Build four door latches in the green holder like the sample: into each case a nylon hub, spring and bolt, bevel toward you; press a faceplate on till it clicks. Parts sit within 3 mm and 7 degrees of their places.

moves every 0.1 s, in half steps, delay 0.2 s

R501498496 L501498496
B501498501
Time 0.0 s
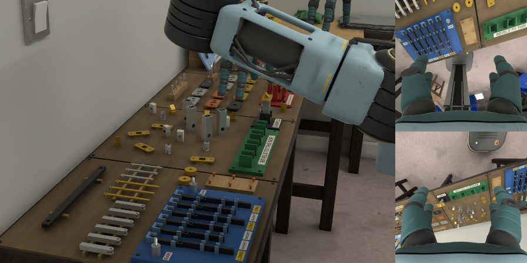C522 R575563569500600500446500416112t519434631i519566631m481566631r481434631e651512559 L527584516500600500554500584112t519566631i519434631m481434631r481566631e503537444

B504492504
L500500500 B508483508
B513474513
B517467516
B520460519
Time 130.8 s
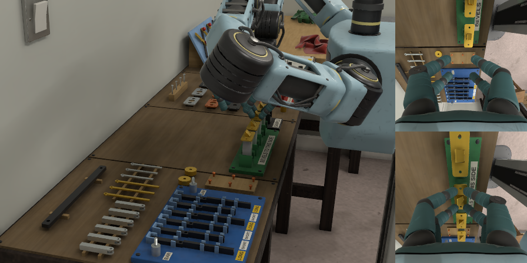C522 R541624587499600500597501474008t519487629i519511628m481511629r481487629e564543655 L524604544500600500596500473034t519525631i519475631m481475631r481525631e517563469

hold
hold
hold
hold
R502496501
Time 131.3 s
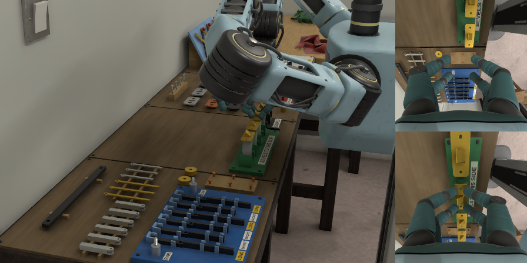C522 R541624587499600500597501474008t519487629i519511628m481511629r481487629e564543655 L524604544501600499596499473034t519525631i519475631m481475631r481525631e517563469

R503492500
hold
R503492500
hold
hold
hold
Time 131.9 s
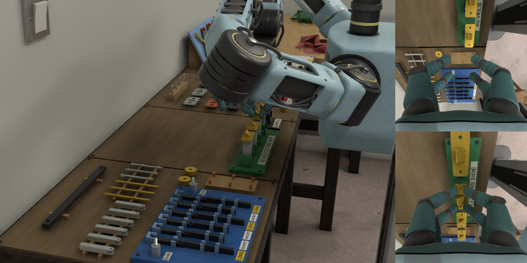C522 R541623587499600500597501474008t519487629i519511628m481511629r481487629e565543655 L524604544501600499596499473034t519525631i519475631m481475631r481525631e517563469

R500504500
R503506500m500489495
R503506500t500502499i500496498m500495497r500507497
Rt500494501i500506501m500506501r500496500
Rt500488502i500513503m500513502r500488502
Rt500487502i500515503m500515502r500486502
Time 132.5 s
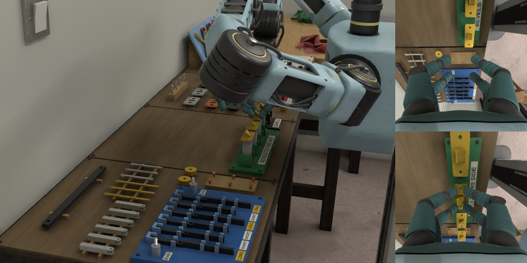C522 R541623587499600500597501474008t519487629i519511628m481511629r481487629e564543655 L524604544500600500596499473034t519525631i519475631m481475631r481525631e517563469

Ri500511502m500512502r500489502
Rm500506501
Rt500499500
R502498501
R498486506
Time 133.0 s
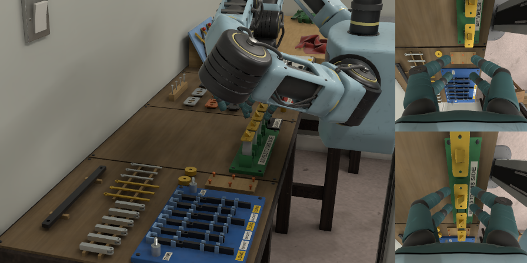C522 R541624587499600500597501474035t519474631i519525631m481526631r481474631e564543655 L524604544501600500596499473034t519525631i519475631m481475631r481525631e517563469

R493472512
R486454525
R480440537501500498500
R472424551
R466418562
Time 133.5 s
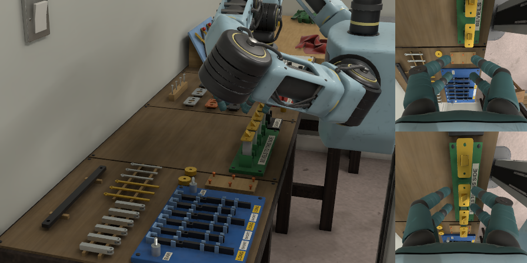C522 R539617590499600500597501474035t519474631i519526631m481526631r481474631e568543659 L524604544501600500596499473034t519525631i519475631m481475631r481525631e517563469

R465426564
R469442559
R475466546
R483488532
R491502518
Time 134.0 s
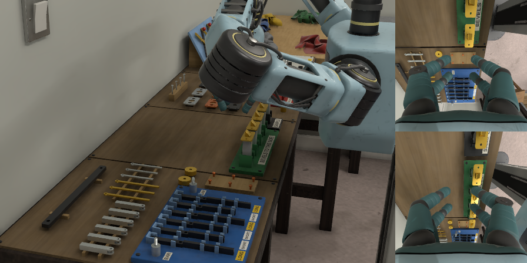C522 R532604602500600500597500474035t519474631i519526631m481526631r481474631e574545665 L524604544500600500596499473034t519525631i519475631m481475631r481525631e517563469

R496508509
hold
hold
hold
hold
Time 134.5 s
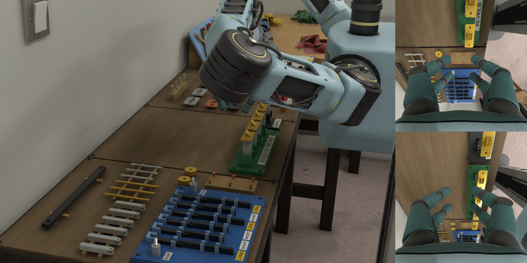C522 R530604605500600500597500474035t519474631i519526631m481526631r481474631e575546667 L524604544500600499596499473034t519525631i519475631m481475631r481525631e517563469

hold
hold
hold
hold
hold
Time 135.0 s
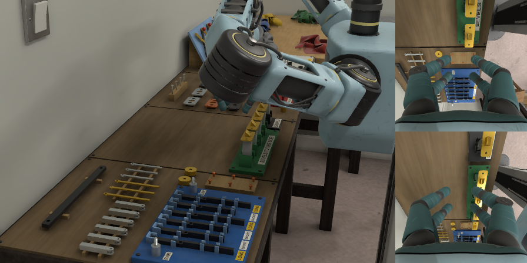C522 R530604605500600500597500474035t519474631i519526631m481526631r481474631e575546667 L524604544500600499596499473034t519525631i519475631m481475631r481525631e517563469

hold
hold
hold
hold
hold
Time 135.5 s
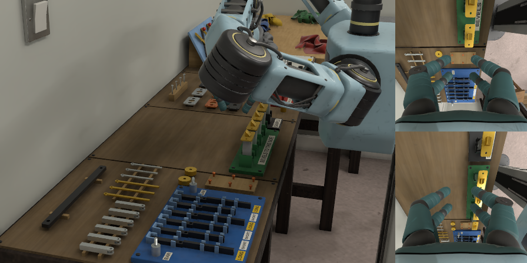C522 R530604605500600500597500474035t519474631i519526631m481526631r481474631e575546667 L524604544500600499596499473034t519525631i519475631m481475631r481525631e517563469

done
